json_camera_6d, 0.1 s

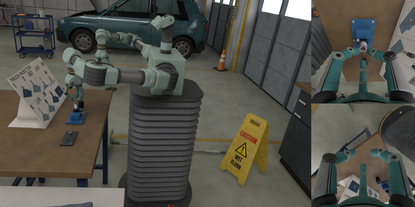R -385 -244 1769, -8 90 42, 45 41 -79, 43, tips 0 -30 146, 26 15 146, -26 15 146. L -439 -30 1353, -10 87 48, -83 20 -52, 26, tips 0 18 147, 15 -10 147, -24 -14 147. Base. Camera 711, 8 -90 -42
{"right": {"position": [-0.385, -0.244, 1.769], "rotation": [0.887, -0.126, 0.444, 0.454, 0.413, -0.790], "gripper": 0.043, "thumb": [0.000, -0.030, 0.146], "index": [0.026, 0.015, 0.146], "middle": [-0.026, 0.015, 0.146]}, "left": {"position": [-0.439, -0.030, 1.353], "rotation": [0.547, 0.452, -0.704, -0.831, 0.198, -0.519], "gripper": 0.026, "thumb": [0.000, 0.018, 0.147], "index": [0.015, -0.010, 0.147], "middle": [-0.024, -0.014, 0.147]}, "base": [0.000, 0.000, 0.000]}

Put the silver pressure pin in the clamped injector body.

{"right": {"position": [-0.385, -0.244, 1.768], "rotation": [0.887, -0.126, 0.444, 0.454, 0.413, -0.790], "gripper": 0.044, "thumb": [0.000, -0.030, 0.146], "index": [0.026, 0.015, 0.147], "middle": [-0.026, 0.015, 0.147]}, "left": {"position": [-0.433, 0.000, 1.311], "rotation": [0.547, 0.452, -0.705, -0.832, 0.199, -0.518], "gripper": 0.028, "thumb": [0.000, 0.021, 0.147], "index": [0.018, -0.011, 0.147], "middle": [-0.019, -0.012, 0.147]}, "base": [0.000, 0.000, 0.000]}
